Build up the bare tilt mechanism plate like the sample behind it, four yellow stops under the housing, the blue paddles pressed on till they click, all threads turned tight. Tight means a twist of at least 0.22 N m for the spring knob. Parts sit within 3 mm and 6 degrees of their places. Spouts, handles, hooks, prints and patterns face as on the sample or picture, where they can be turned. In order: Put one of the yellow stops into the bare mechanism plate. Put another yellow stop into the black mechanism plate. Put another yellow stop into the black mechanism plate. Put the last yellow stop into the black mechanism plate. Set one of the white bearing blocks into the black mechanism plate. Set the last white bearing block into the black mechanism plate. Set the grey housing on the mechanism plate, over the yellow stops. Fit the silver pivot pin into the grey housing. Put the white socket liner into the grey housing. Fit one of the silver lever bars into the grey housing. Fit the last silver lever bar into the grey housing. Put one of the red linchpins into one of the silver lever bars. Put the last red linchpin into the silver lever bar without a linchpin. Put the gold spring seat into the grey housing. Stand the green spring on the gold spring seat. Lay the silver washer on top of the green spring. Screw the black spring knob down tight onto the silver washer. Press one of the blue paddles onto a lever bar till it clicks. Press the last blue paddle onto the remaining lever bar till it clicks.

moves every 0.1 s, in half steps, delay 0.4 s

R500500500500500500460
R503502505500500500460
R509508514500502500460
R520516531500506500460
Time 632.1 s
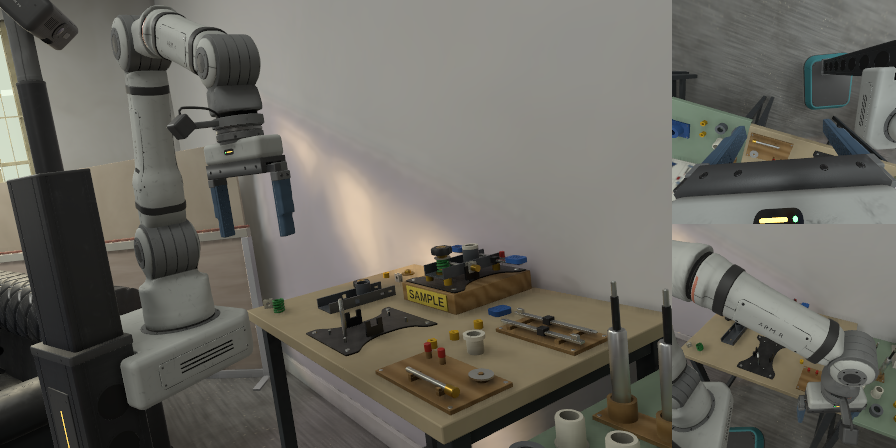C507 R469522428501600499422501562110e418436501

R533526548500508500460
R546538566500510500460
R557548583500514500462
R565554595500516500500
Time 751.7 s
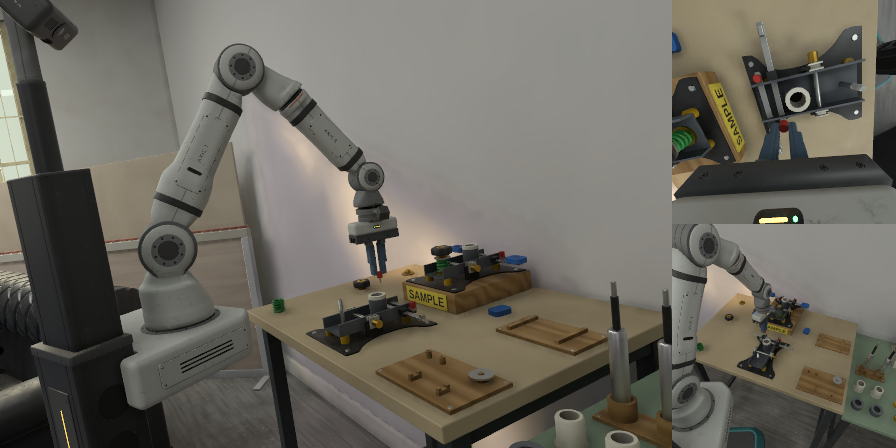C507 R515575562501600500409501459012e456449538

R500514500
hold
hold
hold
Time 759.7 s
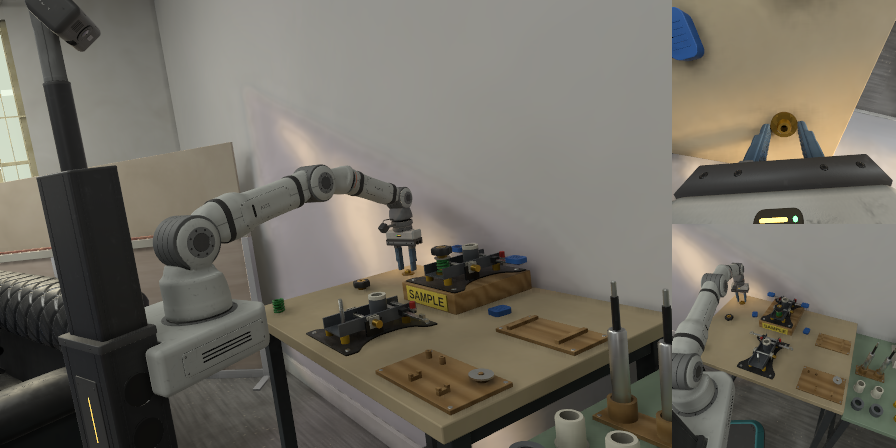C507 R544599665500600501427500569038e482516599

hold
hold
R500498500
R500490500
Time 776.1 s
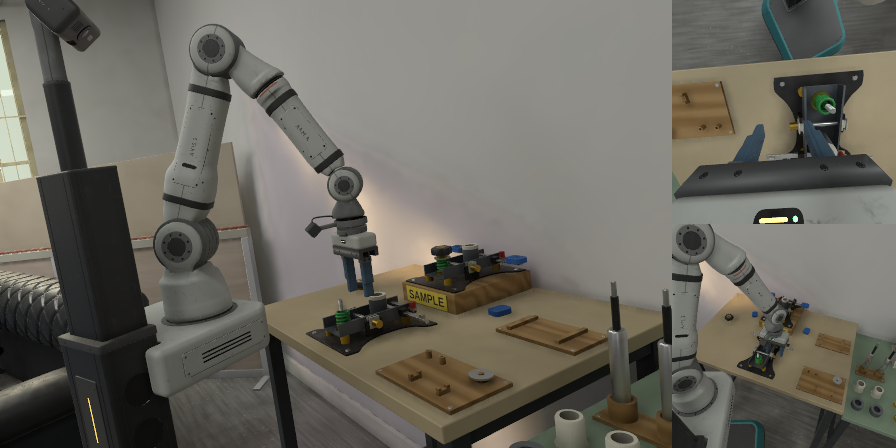C507 R505574518501600501452500588055e448440525

R576534397
R576532397
R574532399
R573534401
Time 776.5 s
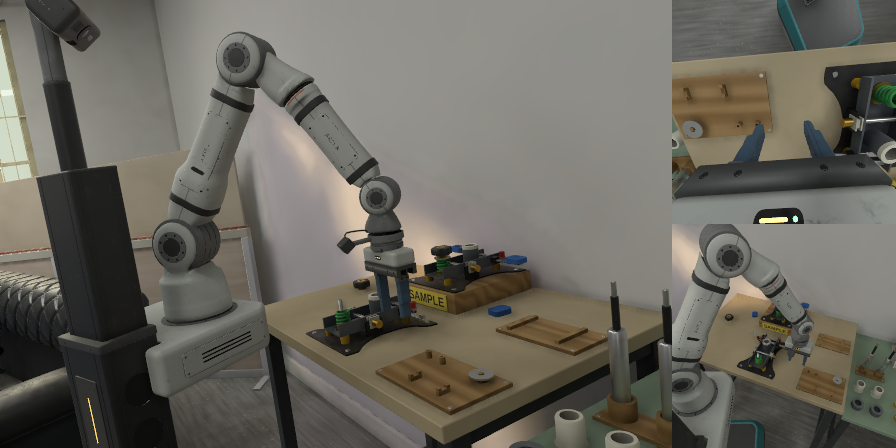C507 R523581494501600501452500588055e467451511

R568532408
R557526422
R542518443
R528512465
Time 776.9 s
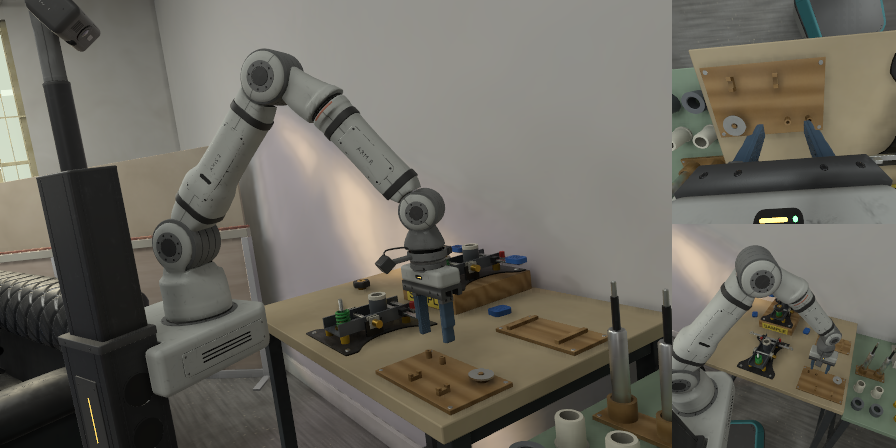C507 R537587475501600501452500588055e476460502

R516506481
R506502491
hold
hold
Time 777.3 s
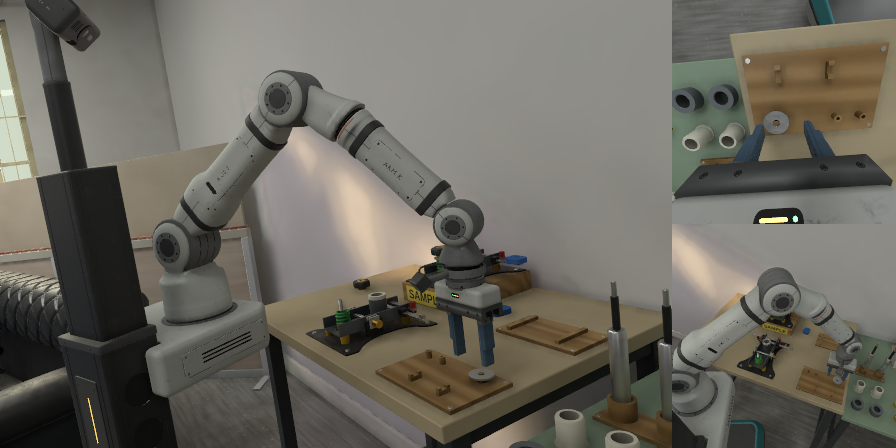C507 R548592460501600500452500588055e484473491

hold
hold
hold
R502500502
hold
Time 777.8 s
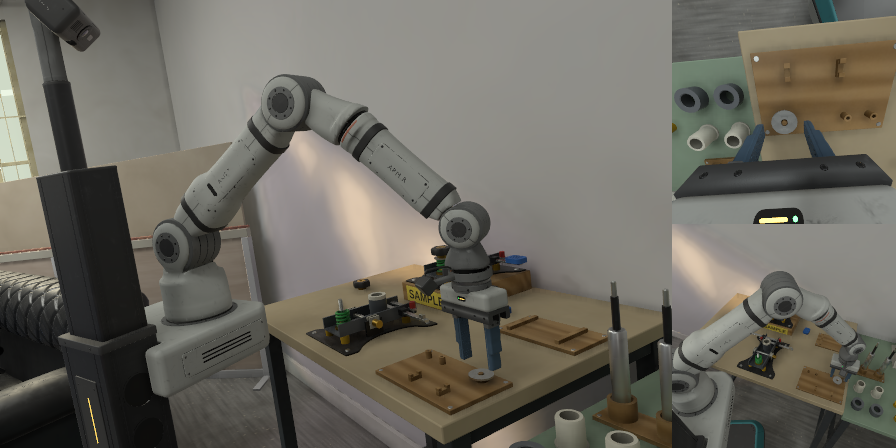C507 R548592458501600500452501588055e485474491

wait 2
R500504500
R498512500
R498522500
R498528500
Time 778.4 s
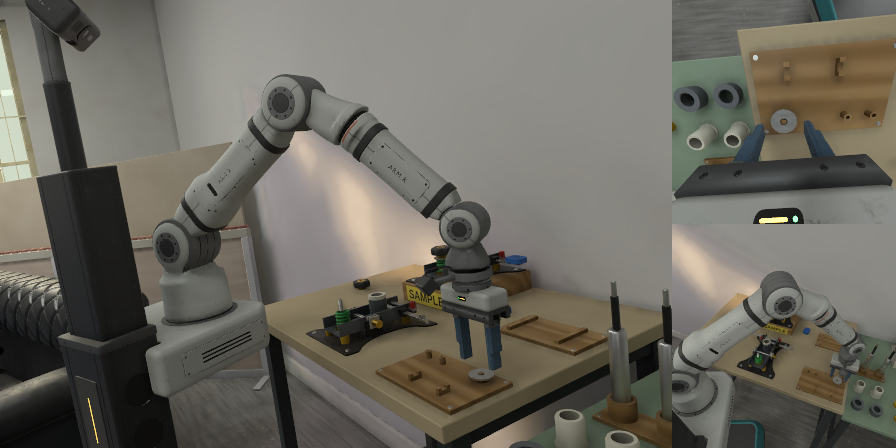C507 R549592459501600500452501588055e485474491

R500524500
R500516500500500500460
R500508500500500500460
R500502500500500500460
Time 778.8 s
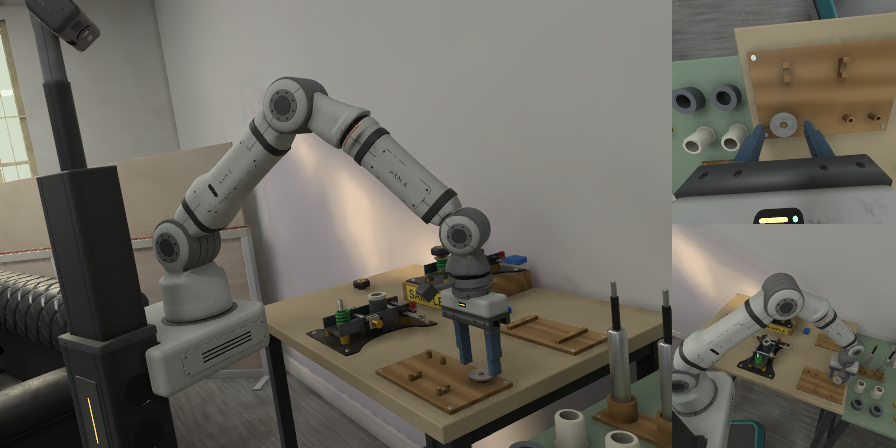C507 R548596459501600500452501588055e486476490

R500500500500500500460
R500500500500500500460
R500500500500500500490
R500498500500500500490
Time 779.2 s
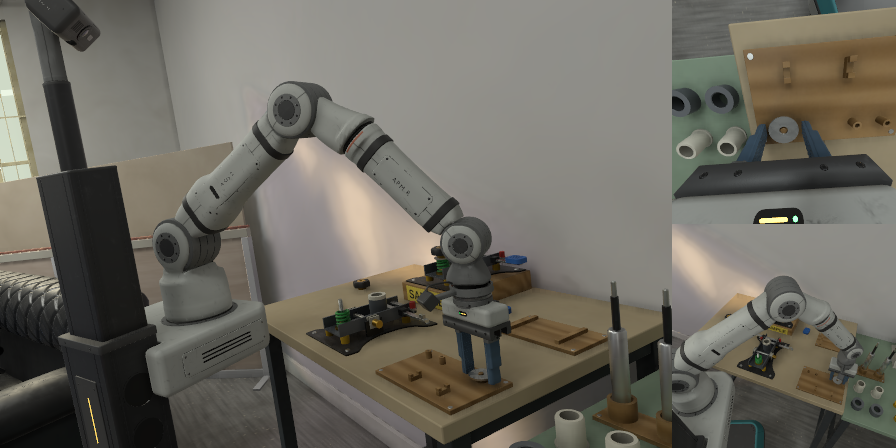C507 R548599459501600500452501588041e487477490

R500490500500500500490
R500480502
R492472511
R483470521
R472472539
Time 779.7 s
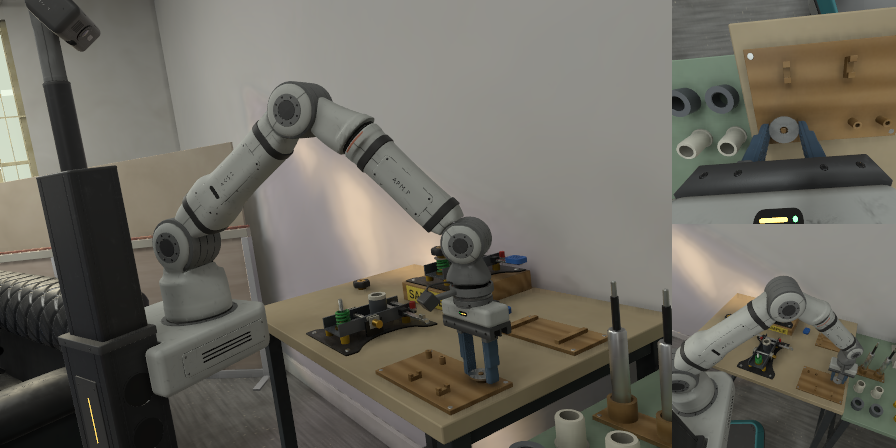C507 R548598459501600500452501588041e487477490

R458476559
R446476577
R437474589
R432474594
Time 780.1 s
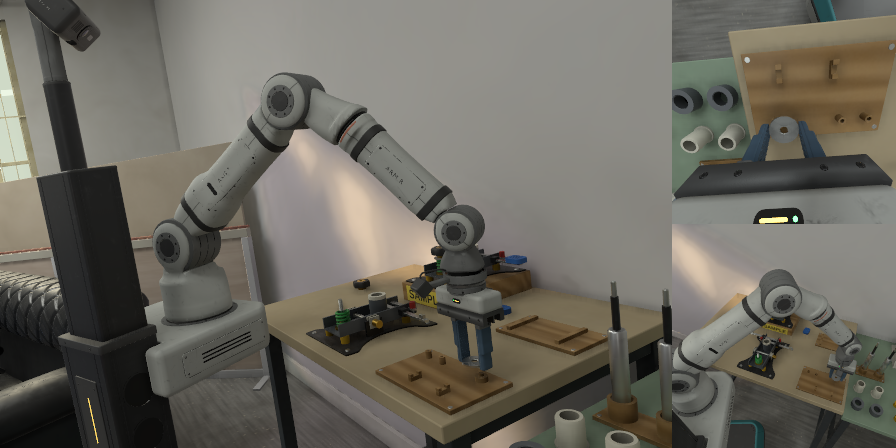C507 R545592463502600500452501588041e483471493

R432474596
R432474594
R432472594
R430472596
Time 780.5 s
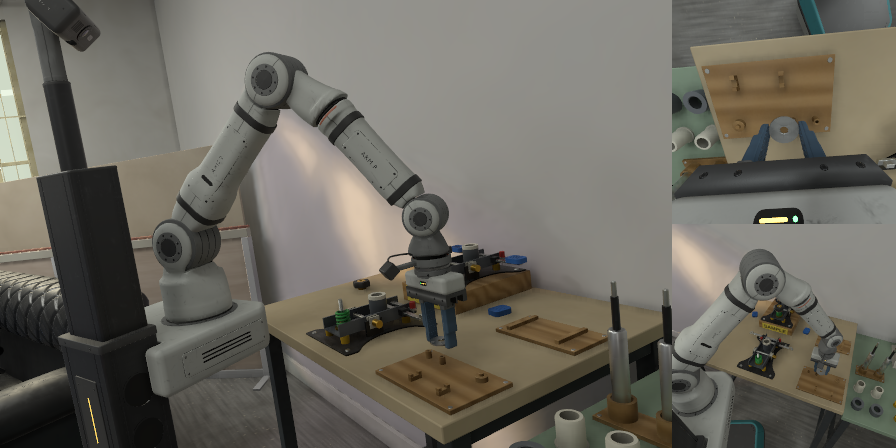C507 R533587481502600500452501588041e475459503

R430472596
R432474594
R432474594
R432474594
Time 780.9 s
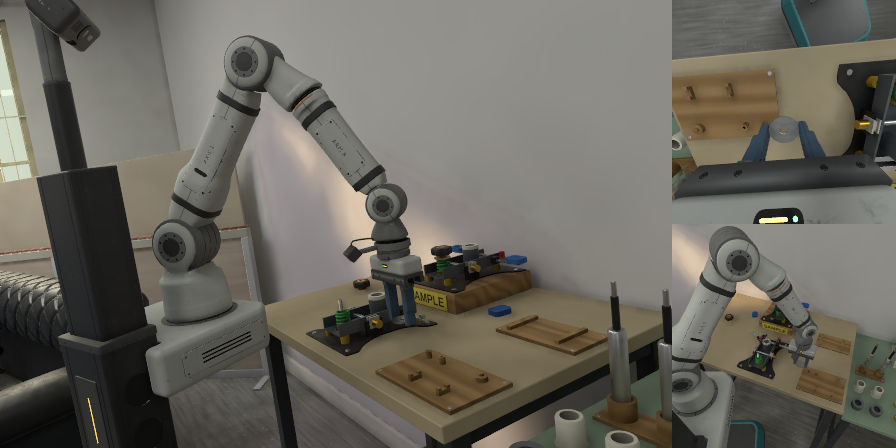C507 R520583498502600500452501588041e467451512

R434474593
R443478582
R454486568
R468502549
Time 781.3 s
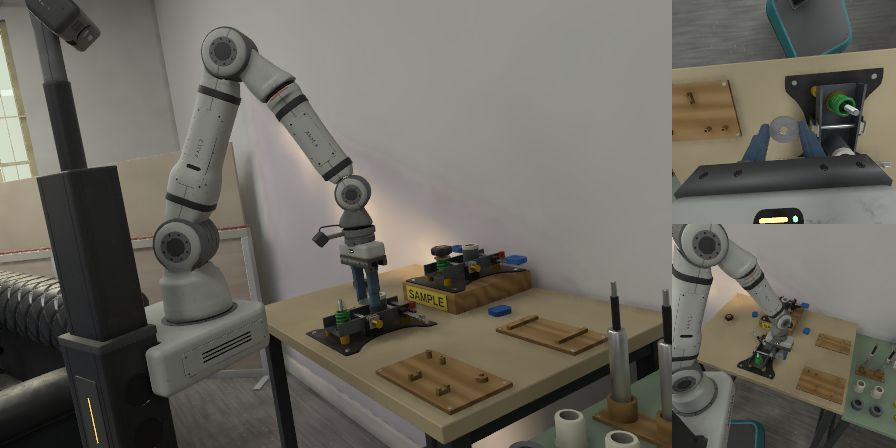C507 R503576521502600500452501588041e450441525

R480518531
R491524516
R496520507
R500512502
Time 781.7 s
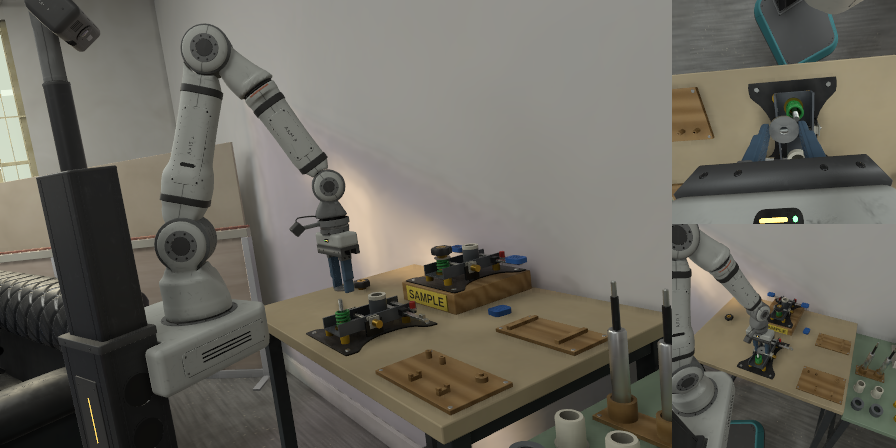C507 R493574535502600500452501588041e441438530

hold
hold
hold
R500506500
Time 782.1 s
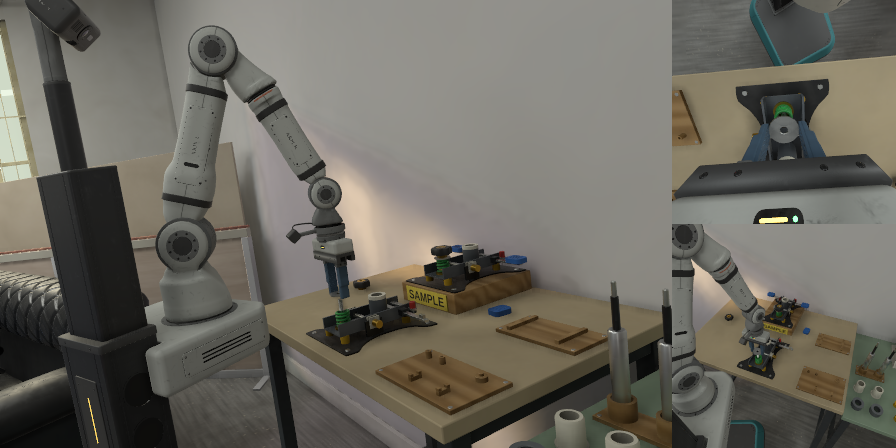C507 R491578538501600501452500588041e445439532

R500512500
R500516500
R500518498
R500526498
R500534500
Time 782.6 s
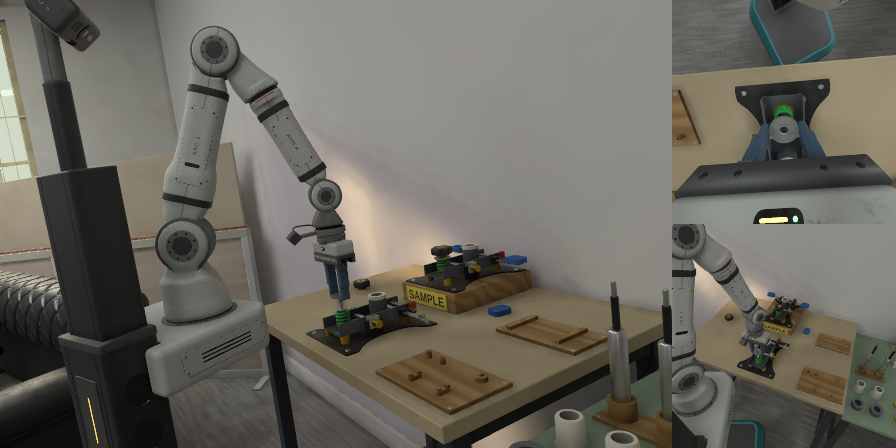C507 R492580538501600501452500588041e446439532

R500530500
R500520500
R500510500
hold
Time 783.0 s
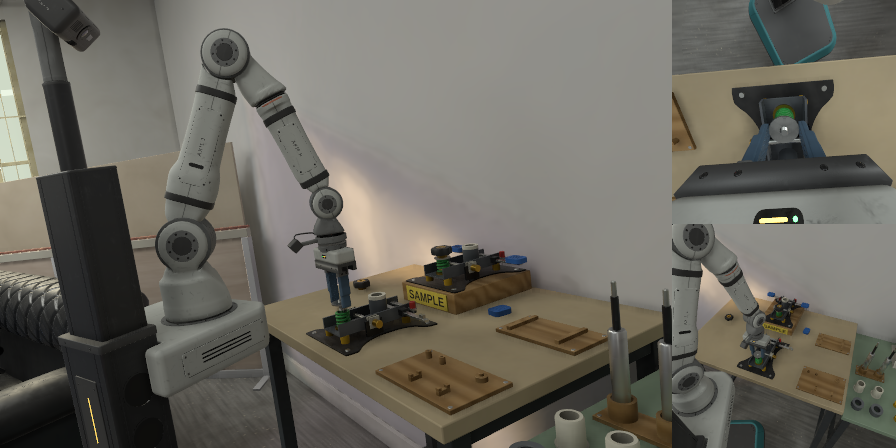C507 R492585537501600501452500588041e453442532

hold
R500502500500500500510
hold
hold
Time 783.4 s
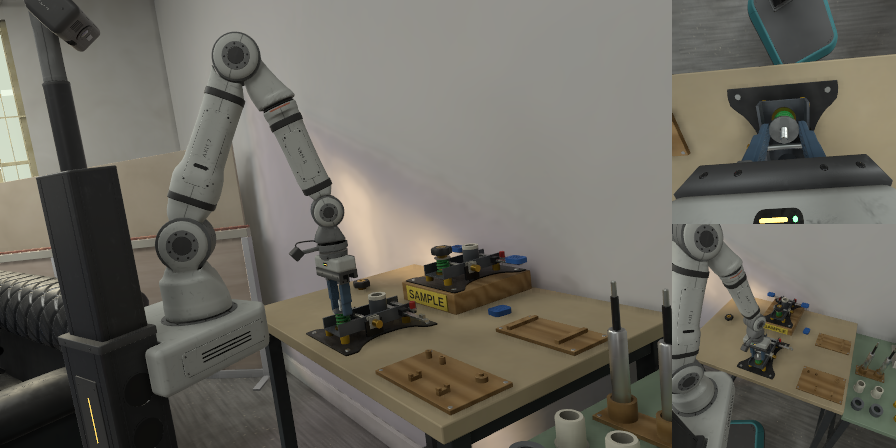C507 R492587537501600501452500588041e456443533

hold
R500500500
hold
R500494500
R500484500
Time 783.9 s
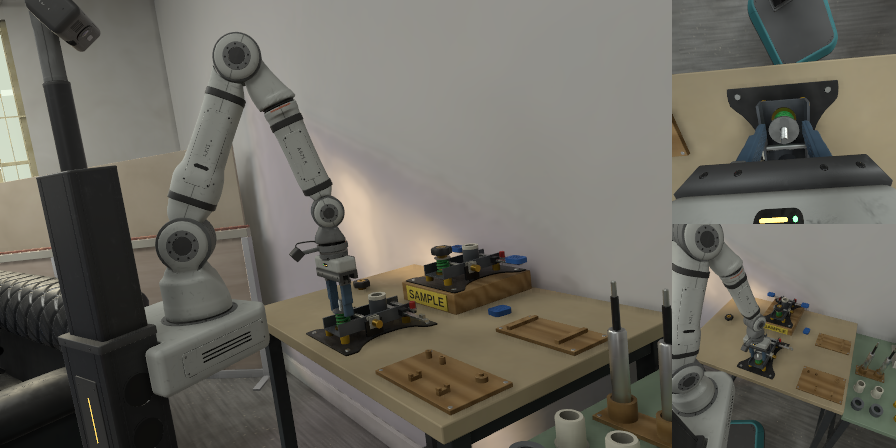C507 R492588537501600501452500588051e456443533

R500468500
R500452500
R501444506
R502442519500496500500
R507456538500488500517
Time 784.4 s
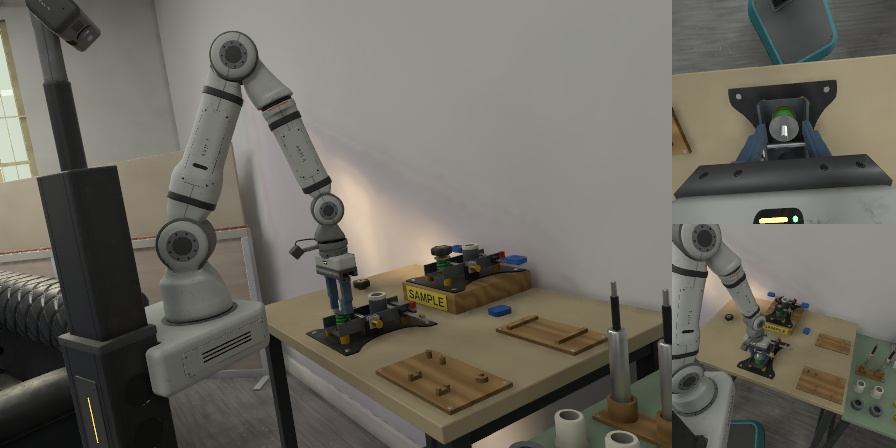C507 R492585537501600501452500588051e452442532

R508478561500482500500
R513500586500476500500
R517516608500470500500
R517524620500464500500
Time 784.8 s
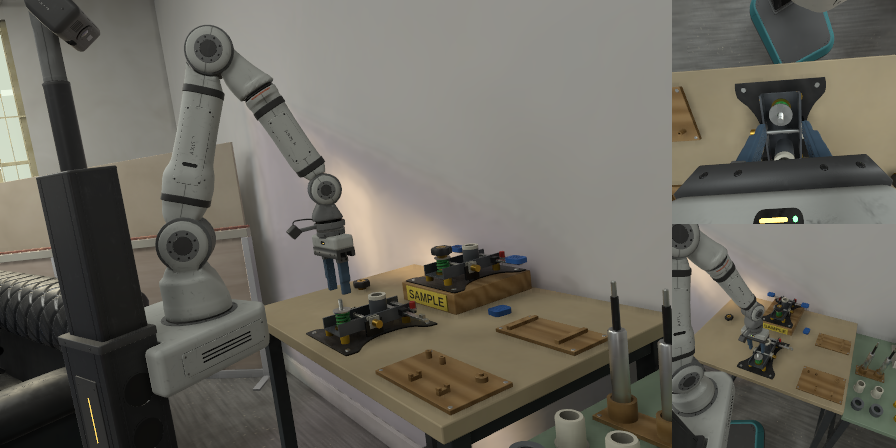C507 R492573541501600501449500586051e440438532

R518526624502462500500
R517526626502462500500
R519526628502464500500
R519528628500464500500
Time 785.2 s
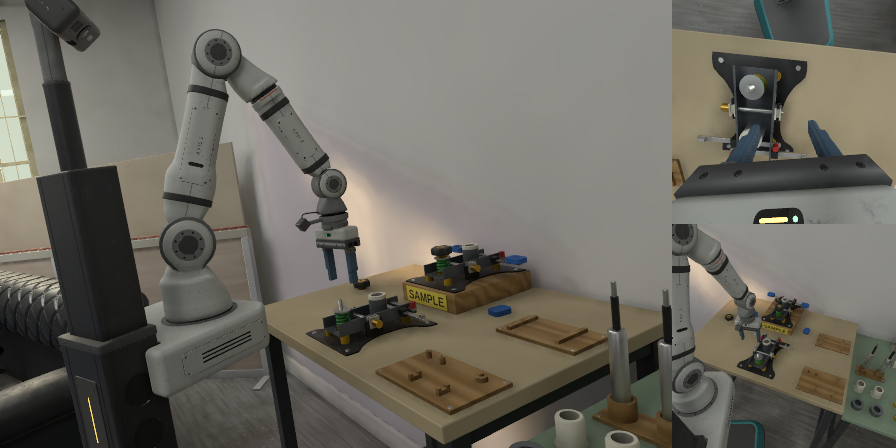C507 R495575563501600500432501573068e446440542

R519528628500462500500
R519526626502462500500
R519526626502462500500
R517526626502464500500
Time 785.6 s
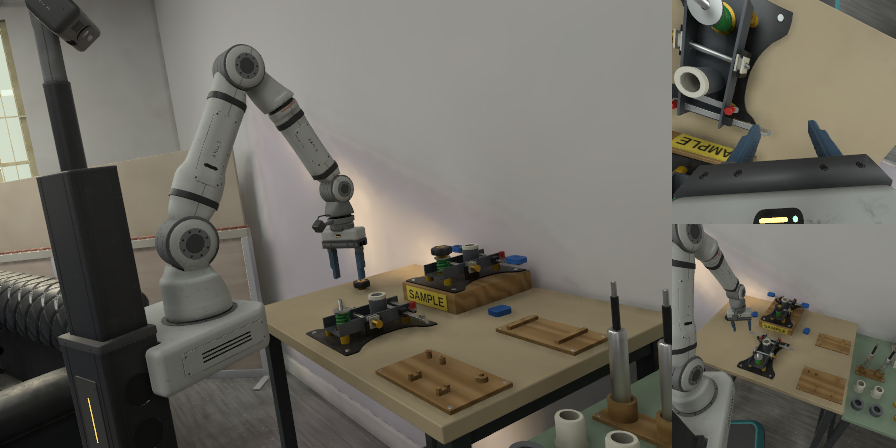C507 R499581589501600500415501553068e454447557

R517528626502464500500
R516524613502466500500
R515520595502472500500
R512514570502480500500
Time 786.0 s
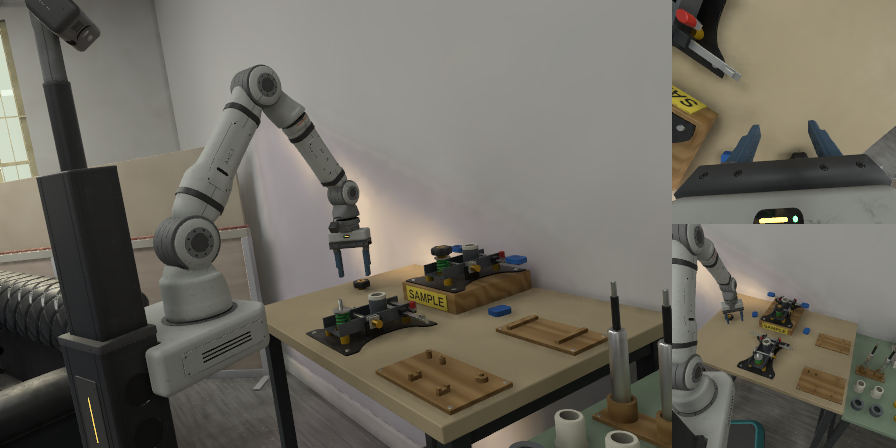C507 R502586616500600500404500528068e459457573

R507510544500486498500
R503506525
R502502511502498500500
hold
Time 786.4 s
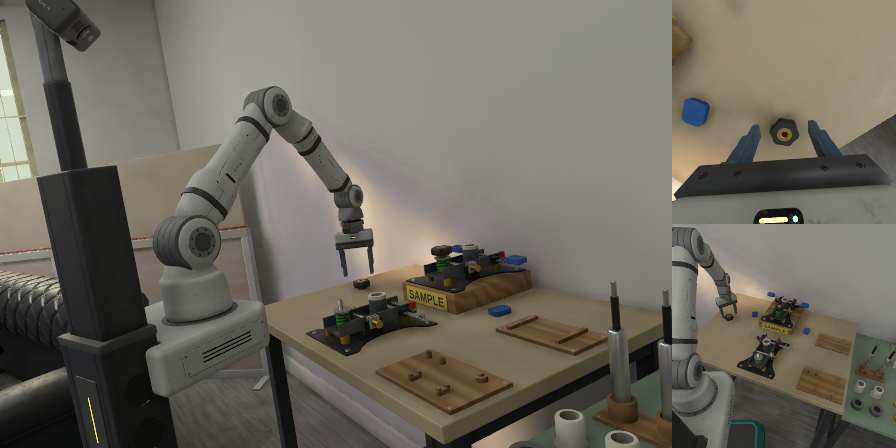C507 R505590636500600501400500507068e462467585

hold
hold
hold
R498508500
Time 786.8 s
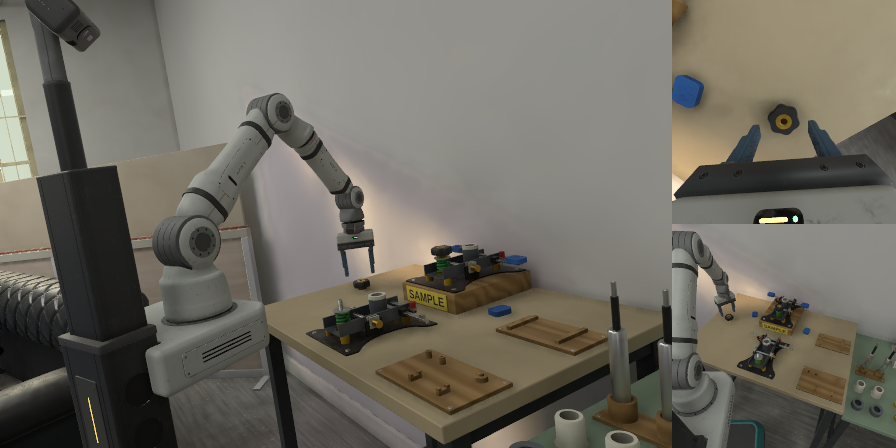C507 R506591640500600501400500504068e462469587

R498518500
R498532500
R500538500
R500532498
R500522500500500498460
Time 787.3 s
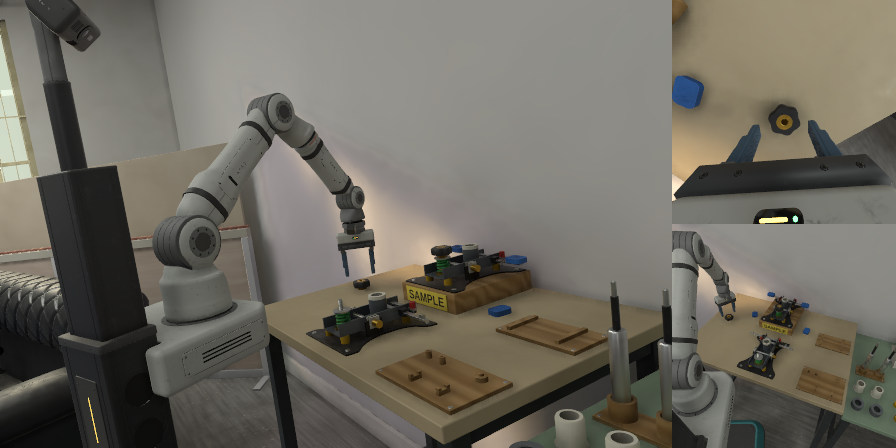C507 R505592639500600501400500504068e463470587

R500510500500502498460
R498504500500500500460
R500500500500500500460
R500500498500500500490
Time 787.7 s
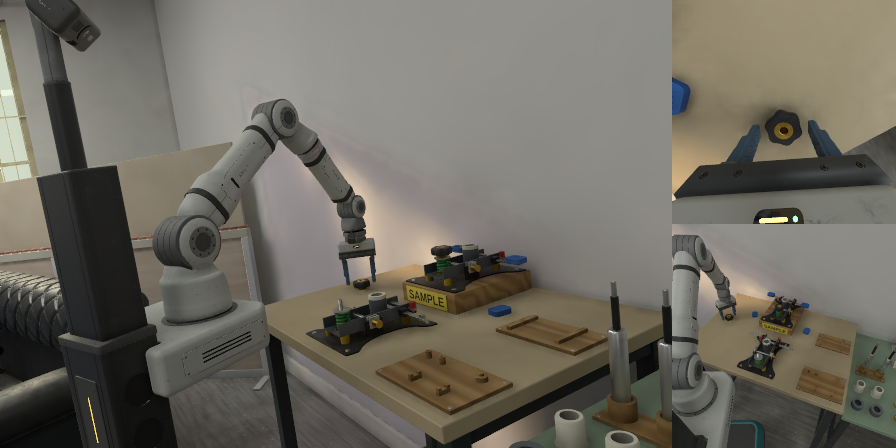C507 R505599639500600501400500504068e465473589

R500500500500500500490
R500498500500500500490
R500490500
R498480498
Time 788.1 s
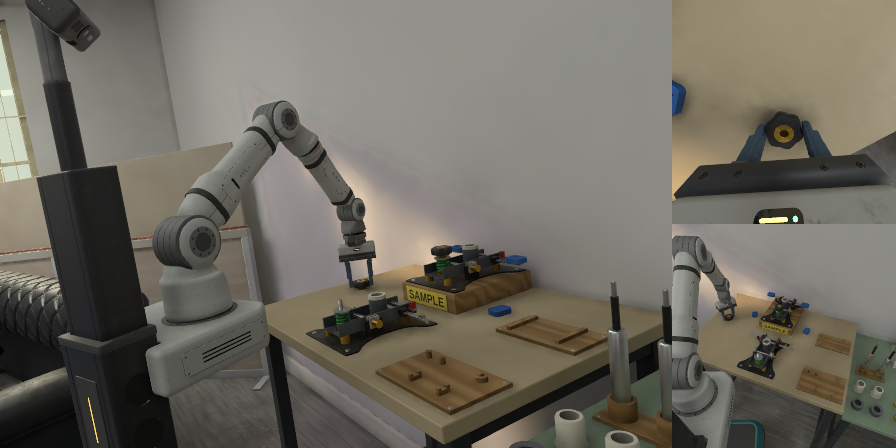C507 R505600639501600501400501505050e465474590

R497472485500494500500
R496470471500488500500
R494472450500480500500
R490476429500470500500
R486476405498460500500
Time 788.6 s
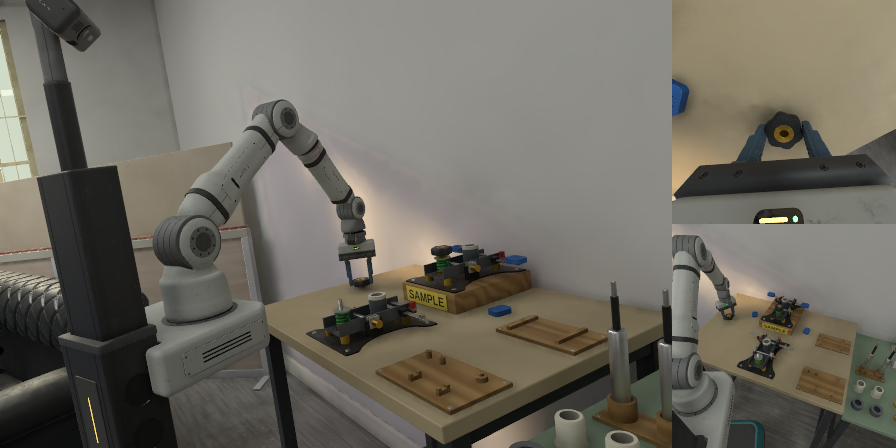C507 R505598639501600501400501505050e464472589

R484474389498454502500
R483472382500452502500
R483472380500450500500
R483472380498450500500
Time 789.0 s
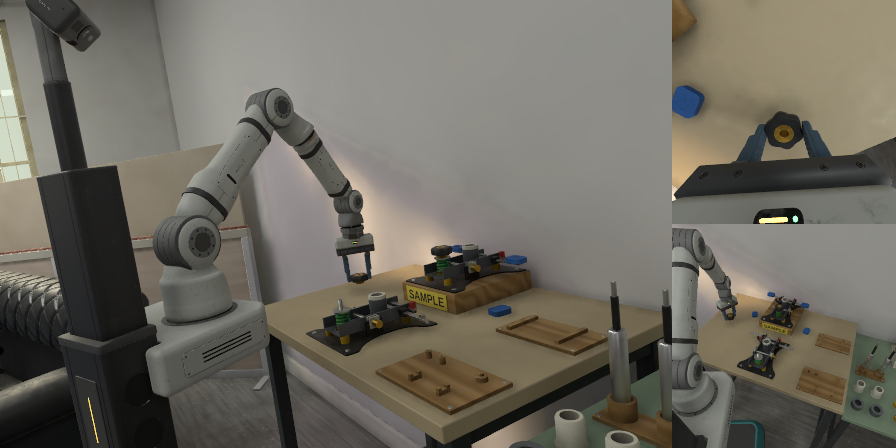C507 R504592627501600501401501486050e462462579

R481472380498448500500
R483472380498448500500
R483472380498450500500
R483472380498450500500
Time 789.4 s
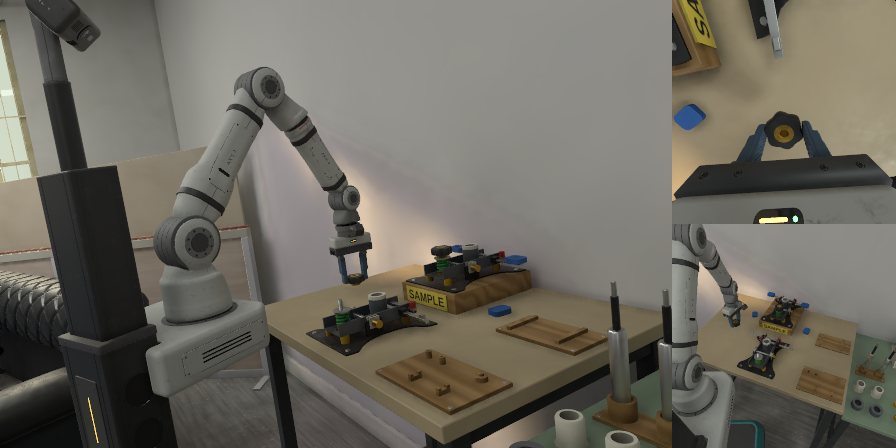C507 R500587602501600501412501453050e458452564

R483472380500450500500
R483472380500450500500
R483472382498450500500
R485474393498454500500
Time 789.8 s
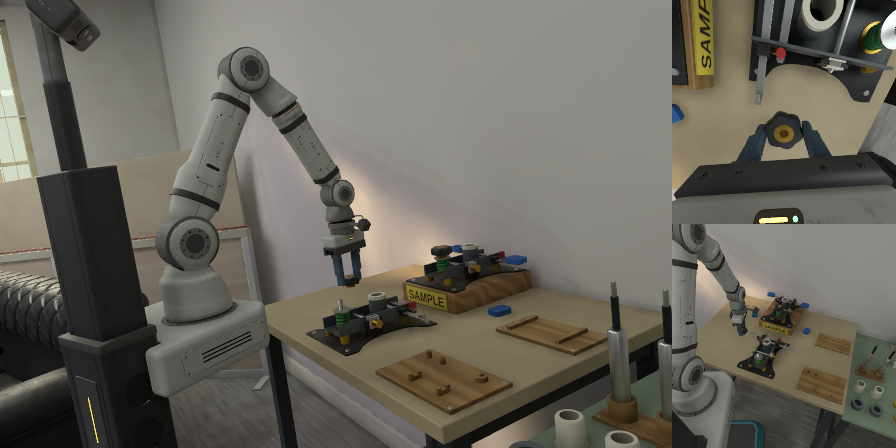C507 R497581577501600501435501424050e452444549

R488478406498460502500
R492488427498468502500
R494496448498478500500
R498506471498488500500
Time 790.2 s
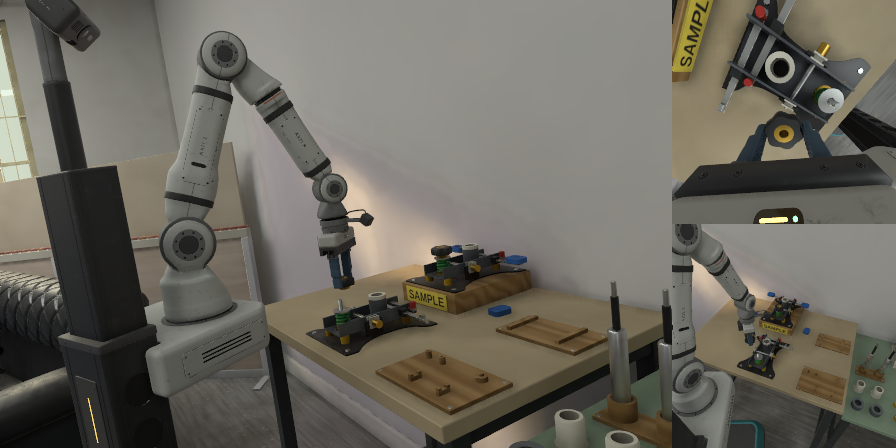C507 R493575552501600501466502406050e443438536

R500512488
R500510498500498500500
R500504500
hold
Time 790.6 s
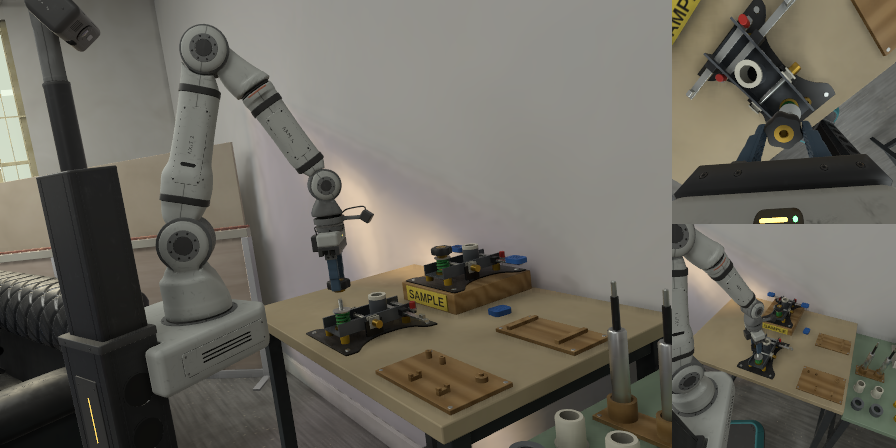C507 R491573538501600501485501401050e440437531

hold
R502504500500502500500
R500508500
R498512500
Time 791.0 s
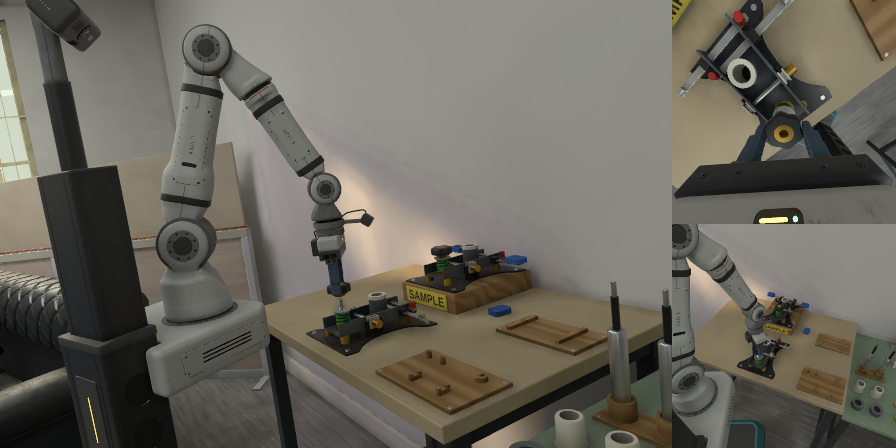C507 R491575537501600501487501401050e441438531

R498516500
R500520500
R502524500
R500522500
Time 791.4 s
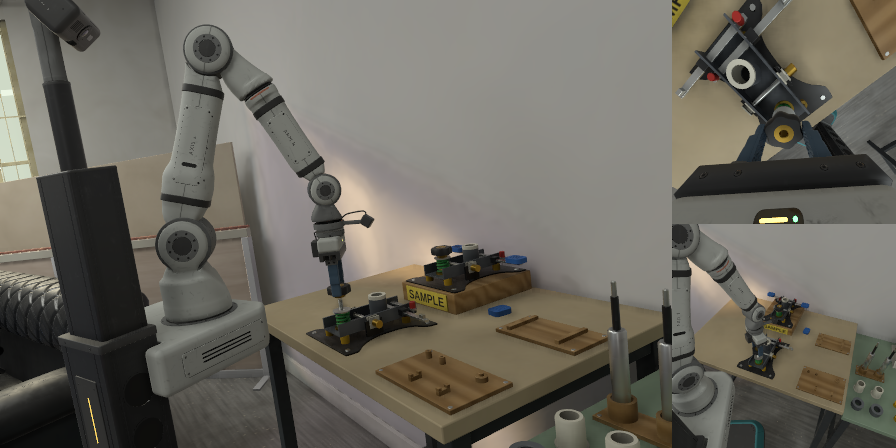C507 R491576537501600501486501401050e443438531

R500516500
hold
hold
R500502500500534500500
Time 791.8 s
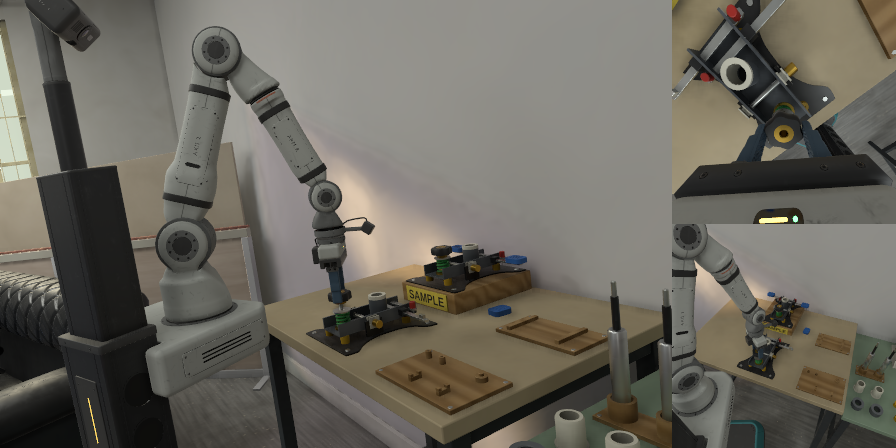C507 R491580537501600501486501401050e447440532

R500502500500570500500
R500502500500594500500
R500502500500606500500
R500502500500612500500
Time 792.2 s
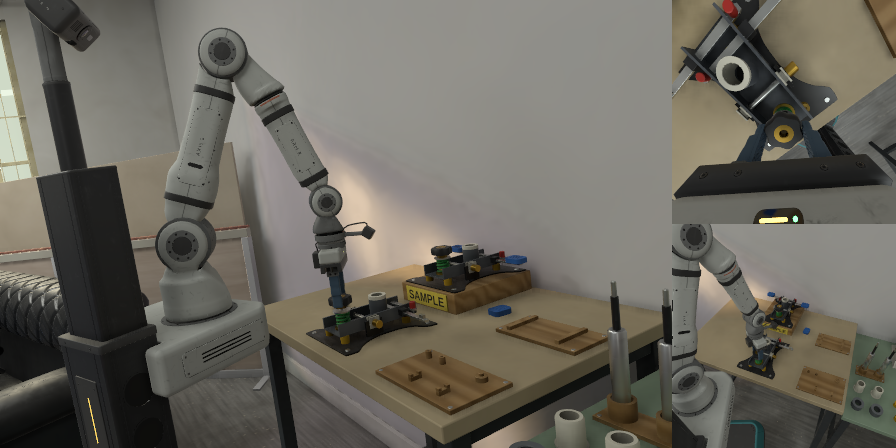C507 R491582537501600501484501401050e449440532

R500502500500612500500
R500502500500612500500
R500502500500612500500
R500502500500614500500
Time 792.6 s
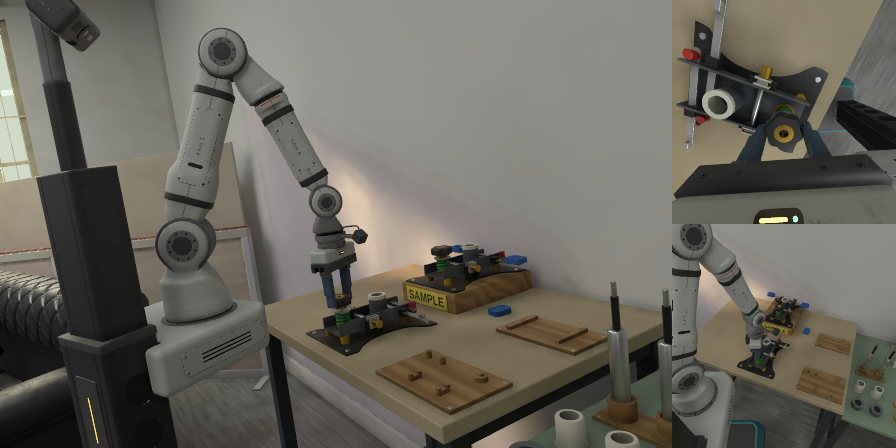C507 R491582538501600500425501434050e449440532

R500502500500614500500
R500502500502612500500
R500502500502612500500
R500502500500612500500
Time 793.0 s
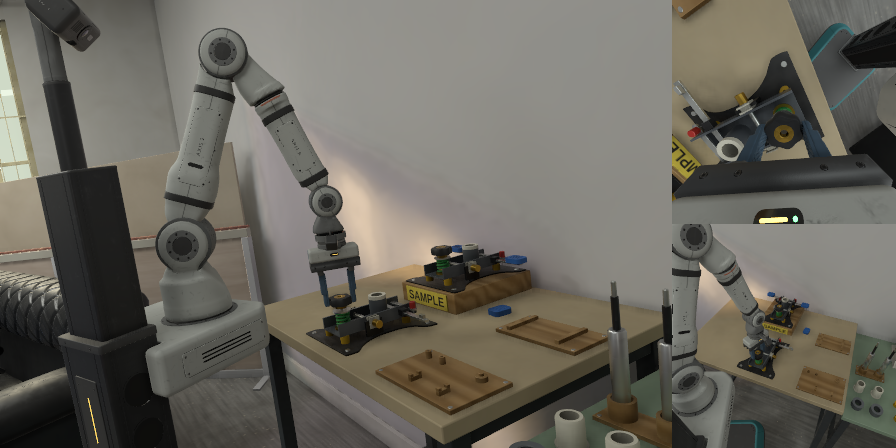C507 R491582538501600500400501508050e449441532

R500502500500612500500
R500502500500612500500
R500502500500614500500
R500502500500614500500
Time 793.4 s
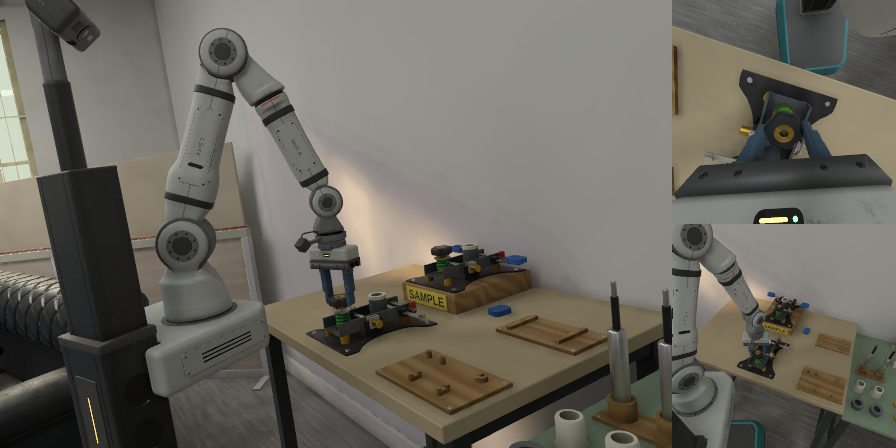C507 R492582537501600500430501571050e449441532

R500502500500612500500
R500502500500612500500
R500502500500612500500
R500502500500612498500
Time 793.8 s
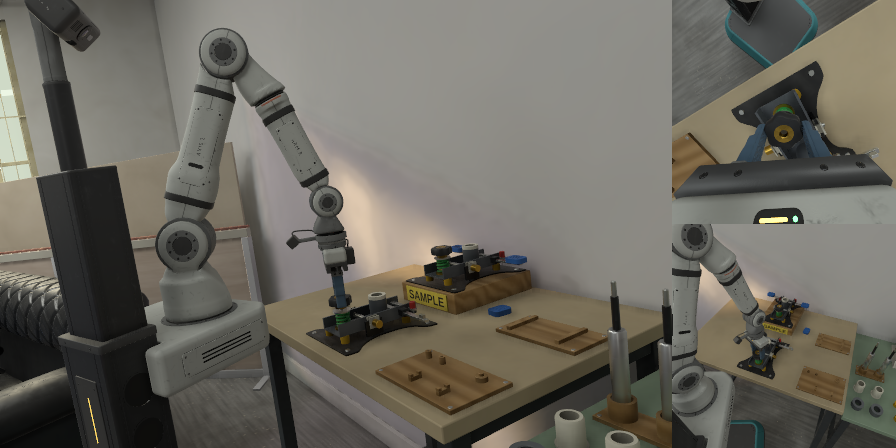C507 R492582537501600500513500599050e450441532

R500502500500612498500
R500502500500612500500
R500502500500614500500
R500502500500614498500
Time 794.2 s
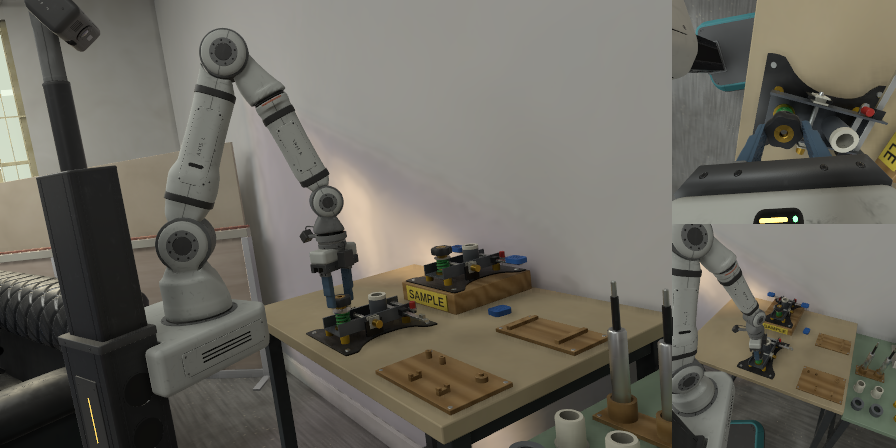C507 R492582537501600500580499560050e450441532

R500502500500612498500
R500502500500612500500
R500502500500610500500
R500502500500602498500
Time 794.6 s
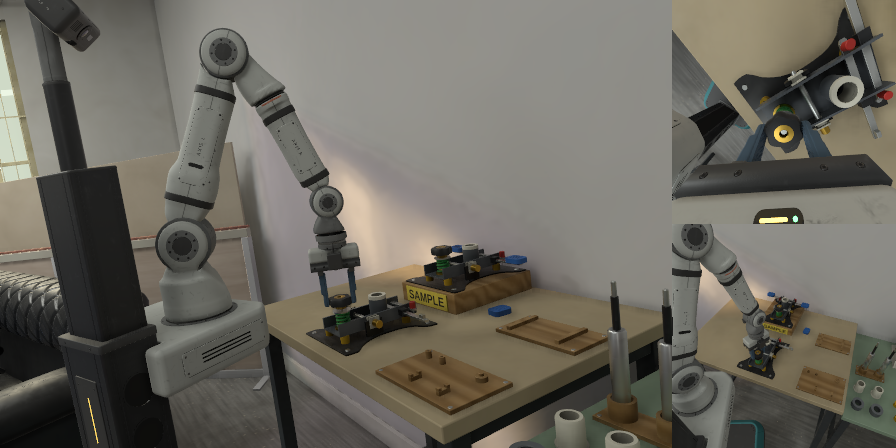C507 R491582537501600500599499483050e450441532

R500502500500588498512
R500502500500554500500
hold
hold
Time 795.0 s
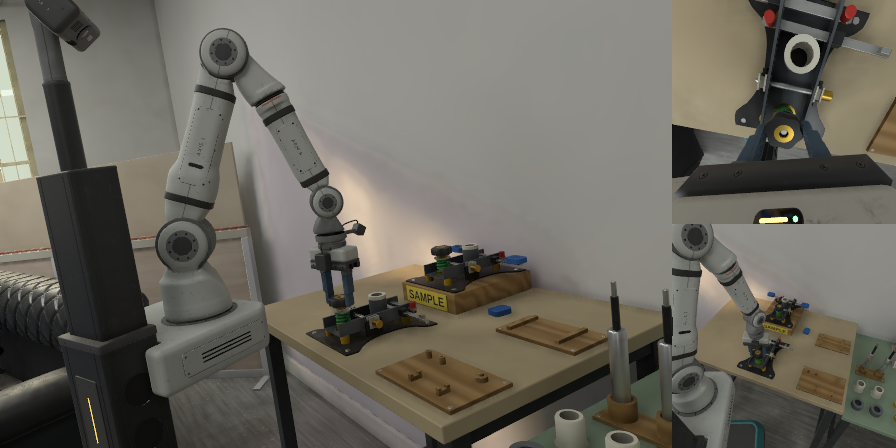C507 R491582537500600500558500418050e450441532

hold
hold
R500500500500494500500
R502500500500466500500
